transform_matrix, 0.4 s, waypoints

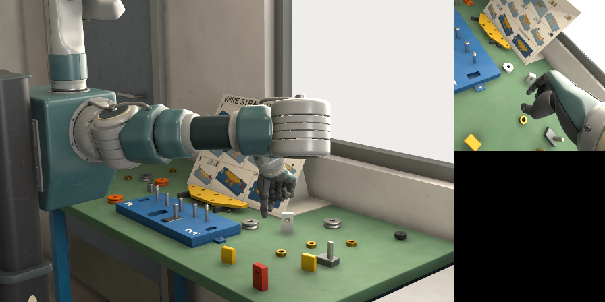R 470 -148 102, 0 14 -99, 91 41 6, 12, tips 15 27 125, 16 66 126, 7 44 74, -10 41 66, -22 39 59. Base. Camera -621 -1182 602, 66 71 -23, 73 -68 -2
matrix: -0.416 0.909 0.002 0.470 0.901 0.412 0.138 -0.148 0.125 0.059 -0.990 0.102; gripper: 0.012; thumb: 0.015 0.027 0.125; index: 0.016 0.066 0.126; middle: 0.007 0.044 0.074; ring: -0.010 0.041 0.066; little: -0.022 0.039 0.059
base: 0.000 0.000 0.000

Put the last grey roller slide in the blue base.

matrix: -0.643 0.766 -0.004 0.501 0.766 0.643 0.005 -0.304 0.006 0.000 -1.000 0.089; thumb: 0.016 0.028 0.125; middle: 0.006 0.044 0.073; little: -0.021 0.039 0.059
